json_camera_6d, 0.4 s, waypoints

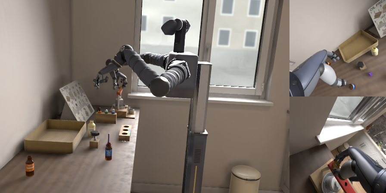R -199 -82 2415, -6 97 22, 90 -4 43, 20, tips 15 28 124, 24 64 126, 6 63 124, -10 43 56, -22 42 51. L -210 -52 1572, -5 97 22, 100 5 3, 73, tips 15 -3 125, 24 -91 126, 7 -91 125, -10 -40 66, -22 -39 59. Base. Camera 682, 6 -97 -22
{"right": {"position": [-0.199, -0.082, 2.415], "rotation": [-0.428, -0.228, 0.874, 0.902, -0.042, 0.431], "gripper": 0.020, "thumb": [0.015, 0.028, 0.124], "index": [0.024, 0.064, 0.126], "middle": [0.006, 0.063, 0.124], "ring": [-0.010, 0.043, 0.056], "little": [-0.022, 0.042, 0.051]}, "left": {"position": [-0.210, -0.052, 1.572], "rotation": [-0.016, -0.224, 0.975, 0.999, 0.046, 0.027], "gripper": 0.073, "thumb": [0.015, -0.003, 0.125], "index": [0.024, -0.091, 0.126], "middle": [0.007, -0.091, 0.125], "ring": [-0.010, -0.040, 0.066], "little": [-0.022, -0.039, 0.059]}, "base": [0.000, 0.000, 0.000]}

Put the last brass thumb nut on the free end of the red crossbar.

{"right": {"position": [-0.199, -0.081, 2.415], "rotation": [-0.351, -0.228, 0.908, 0.934, -0.026, 0.355], "gripper": 0.026, "thumb": [0.015, 0.025, 0.124], "index": [0.024, 0.067, 0.126], "middle": [0.007, 0.066, 0.125], "ring": [-0.010, 0.043, 0.056], "little": [-0.021, 0.041, 0.051]}, "left": {"position": [-0.210, -0.052, 1.572], "rotation": [-0.016, -0.224, 0.975, 0.999, 0.046, 0.027], "gripper": 0.073, "thumb": [0.015, -0.002, 0.125], "index": [0.024, -0.091, 0.126], "middle": [0.007, -0.091, 0.125], "ring": [-0.010, -0.040, 0.066], "little": [-0.021, -0.039, 0.059]}, "base": [0.000, 0.000, 0.000]}
